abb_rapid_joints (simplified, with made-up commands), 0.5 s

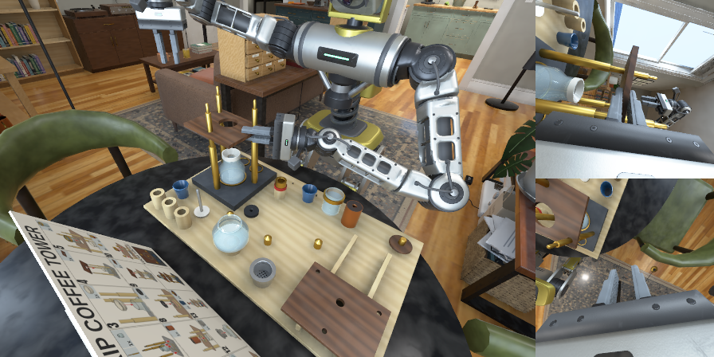R joints 125 70 -99 100 -73 112 -8, 385 -370 1103, 0 0 -100, 65 -76 0, 24. L joints 33 33 -67 126 -9 -23 -40, 381 -83 974, 51 -86 0, -1 0 100, 10. Torso joints 377. Base. Camera 792 312 1296, -61 -47 -64, -64 77 4
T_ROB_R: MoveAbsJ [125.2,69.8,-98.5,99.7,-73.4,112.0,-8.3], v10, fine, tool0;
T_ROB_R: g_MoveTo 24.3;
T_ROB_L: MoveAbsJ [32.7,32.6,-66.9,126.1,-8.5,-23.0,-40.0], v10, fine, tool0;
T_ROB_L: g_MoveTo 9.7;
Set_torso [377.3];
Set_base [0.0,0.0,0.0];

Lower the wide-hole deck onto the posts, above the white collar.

T_ROB_L: MoveAbsJ [26.1,31.5,-65.3,121.3,-13.9,-16.8,-40.3], v80, fine, tool0;
T_ROB_L: g_MoveTo 0.1;
Set_base [-0.2,0.0,0.0];
